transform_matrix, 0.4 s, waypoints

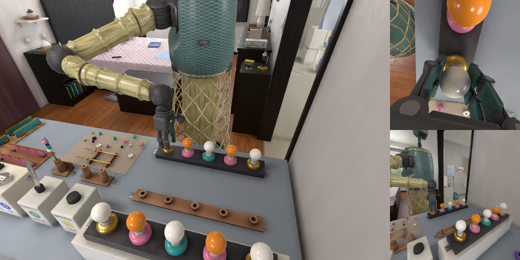R 579 -172 79, 0 0 -100, 92 -39 0, 41. Camera 1251 -50 656, -79 0 -61, 1 100 -1
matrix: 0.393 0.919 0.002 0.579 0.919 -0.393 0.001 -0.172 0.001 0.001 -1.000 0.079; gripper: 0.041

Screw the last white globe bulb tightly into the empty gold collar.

matrix: 0.950 0.312 0.003 0.578 0.312 -0.950 0.001 -0.172 0.004 0.000 -1.000 0.078; gripper: 0.037
